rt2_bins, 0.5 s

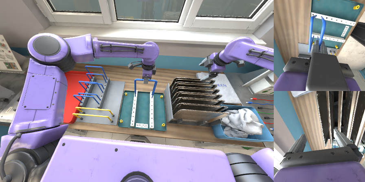R 553 -368 1114, 31 -1 -95, -95 1 -31, 94. L 484 -20 1073, 0 0 -100, -100 0 0, 8. Base. Head 5 58. Camera 119 5 1531, 53 5 -85, 9 -100 0

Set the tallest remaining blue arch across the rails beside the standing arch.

0 128 128 128 128 128 128 0 129 128 123 128 128 128 255 128 128 128 128 128
